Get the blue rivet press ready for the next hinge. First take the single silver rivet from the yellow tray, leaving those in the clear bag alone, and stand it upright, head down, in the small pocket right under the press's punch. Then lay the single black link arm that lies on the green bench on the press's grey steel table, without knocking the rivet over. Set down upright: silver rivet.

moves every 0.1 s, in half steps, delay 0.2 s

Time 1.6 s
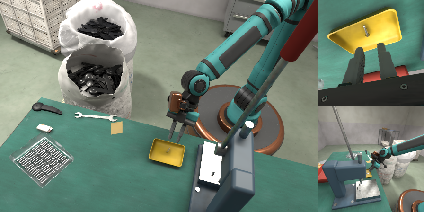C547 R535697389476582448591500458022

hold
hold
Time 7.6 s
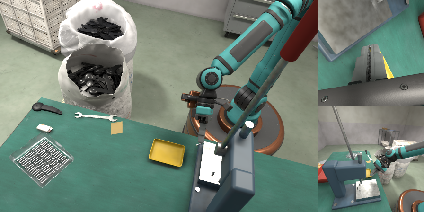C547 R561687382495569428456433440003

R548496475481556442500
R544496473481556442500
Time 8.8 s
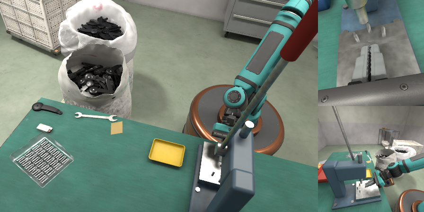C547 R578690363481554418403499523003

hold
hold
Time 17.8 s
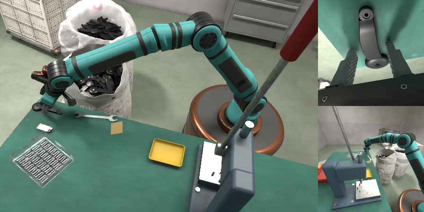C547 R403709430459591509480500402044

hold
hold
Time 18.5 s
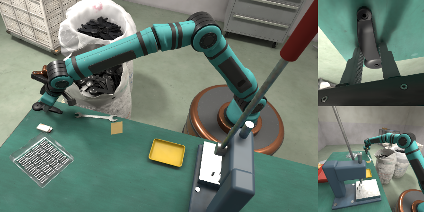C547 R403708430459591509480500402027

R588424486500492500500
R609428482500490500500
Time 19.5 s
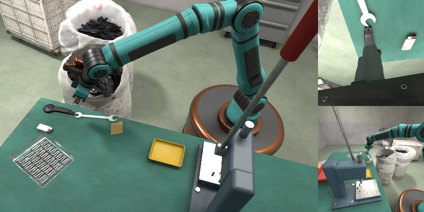C547 R437690424458591504490500400000

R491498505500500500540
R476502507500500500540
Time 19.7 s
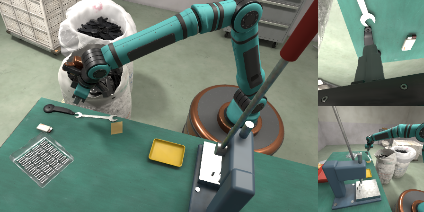C547 R437690424458591504490500401000

R451510516500502500540
R431518521500502500525
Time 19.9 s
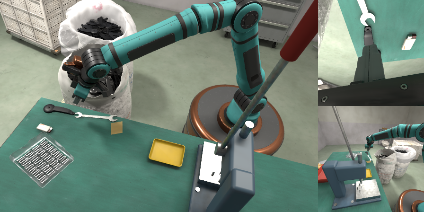C547 R436690424458591504490500400010

R419534524
R420546523499502503500
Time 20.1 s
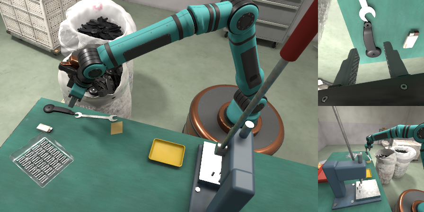C547 R431691425458591505489500401046

R434556519
R453556515499502503500
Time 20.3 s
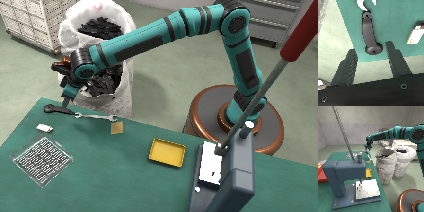C547 R424694427459591505489500401046

R472544508
R486528504
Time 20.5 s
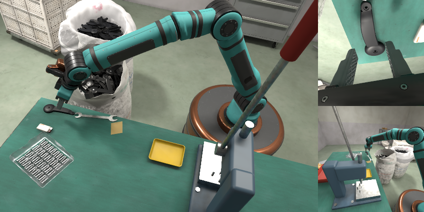C547 R418700429458591505488500401046

R497512502
R501502502500500500500
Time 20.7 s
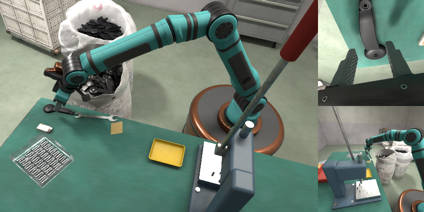C547 R416704429458591505488500401046

hold
hold
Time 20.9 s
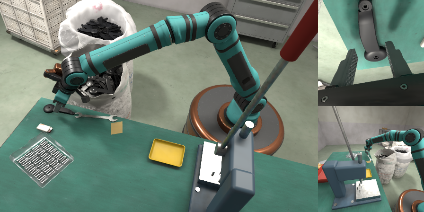C547 R415705429458590505488500401046

R501498502
R501500502
R499502503
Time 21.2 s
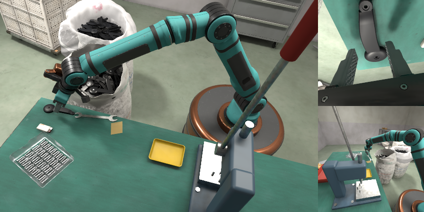C547 R415705429458591505488500401046

R498504501
R498506501
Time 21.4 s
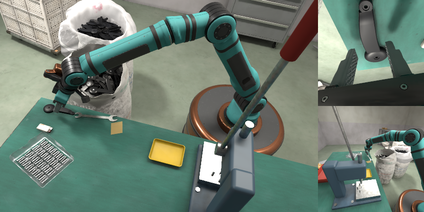C547 R415705430458591505488500401046

R498508501
R501508502
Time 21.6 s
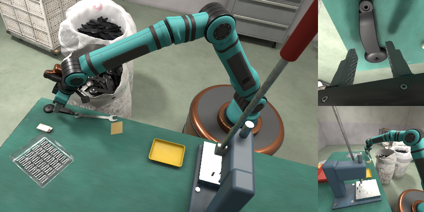C547 R415706430458591505488500401046

R501508502
R501508502
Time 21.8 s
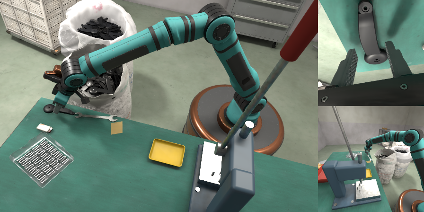C547 R415707430458591505488500401046

R501506502
R501504502
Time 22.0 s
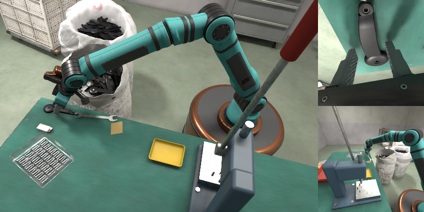C547 R415708430458591505488500401046

R503504501
R503504501
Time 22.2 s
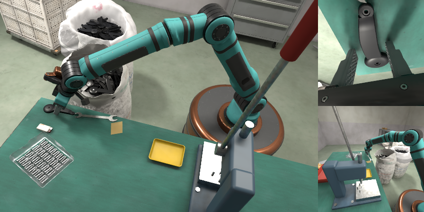C547 R414709430458591505488500401046

R503504501
R503496501
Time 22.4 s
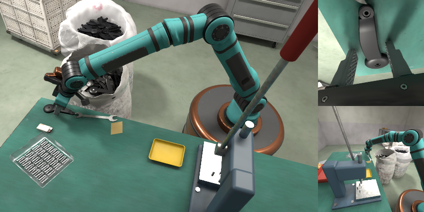C547 R414710430458591505488500401046

hold
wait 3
R501496502
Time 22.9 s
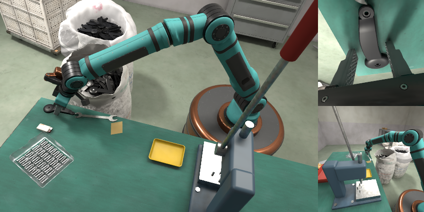C547 R415710430458591505488500401046

R501496502500500500460
R501496502500500500460
R503496501500500500460
hold
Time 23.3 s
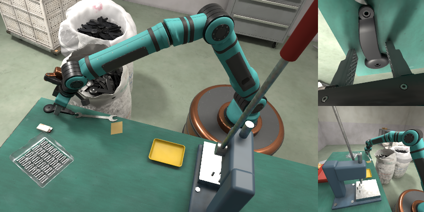C547 R415710430458591505488500401040

hold
hold
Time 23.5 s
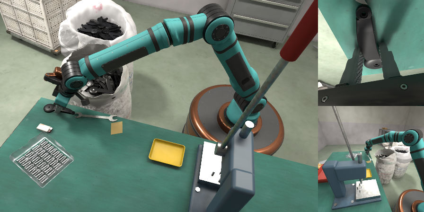C547 R415710430458591505488500401027

R506484501
R513470499
R535446495
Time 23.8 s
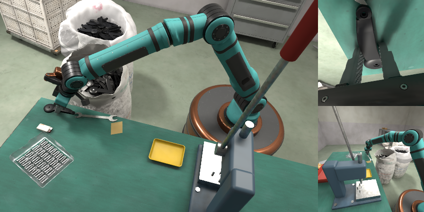C547 R415710430458591505488500401027

R559430489500496500500
R588424486500494500500
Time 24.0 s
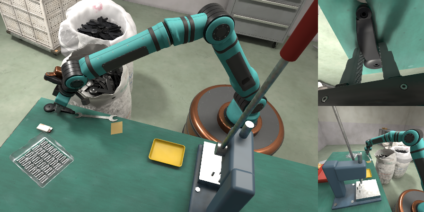C547 R415708430458591505488500401027

R610430480500490500500
R625440477500490500500
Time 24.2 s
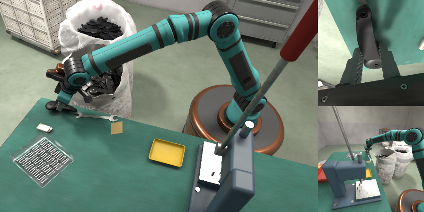C547 R419703429458591505488500401027

R631450476500488500500
R634460474499490498500
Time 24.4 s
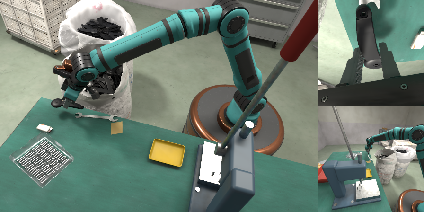C547 R428696427457590504491500400027

R636468473499490498500
R638472472499490498500
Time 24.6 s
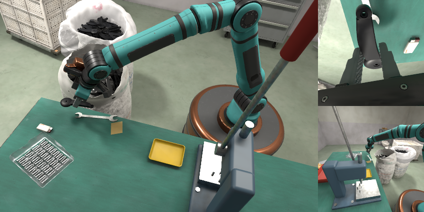C547 R439692425457590502494500400027

R638476472499488498500
R638478472499488498500
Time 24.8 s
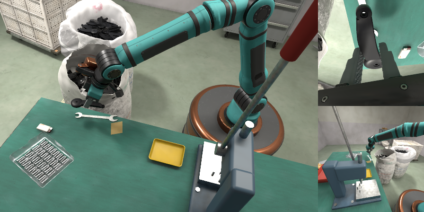C547 R451689422457590501497500400027

R638482469499488498500
R640484468502488499500
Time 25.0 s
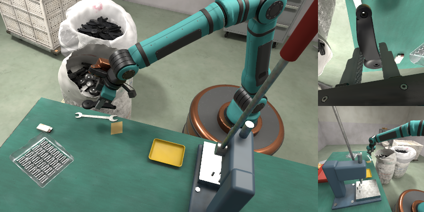C547 R463687420457590500501500400027

R639486466502490499500
R639488466499490498500
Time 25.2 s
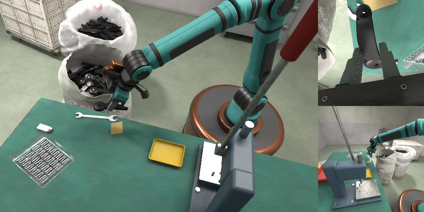C547 R474686417457590498504500400027

R638490465499490498500
R638492465499488498500
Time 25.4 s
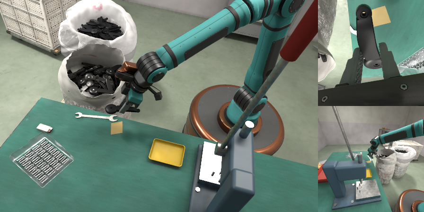C547 R486685414457590497508500400027

R637494463500488500500
R637496463499488498500
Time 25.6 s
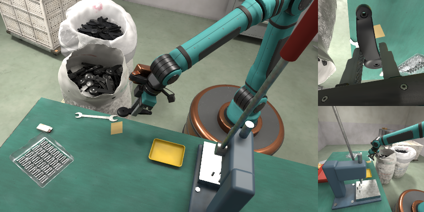C547 R498684411457590496511500401027

R637496460499488498500
R636498458499490498500
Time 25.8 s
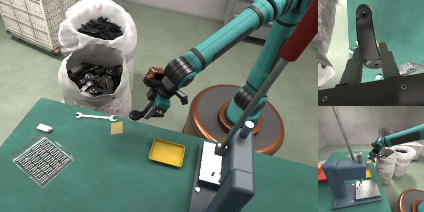C547 R510684408457590494514500401027

R637500456499490498500
R636504454499490498500
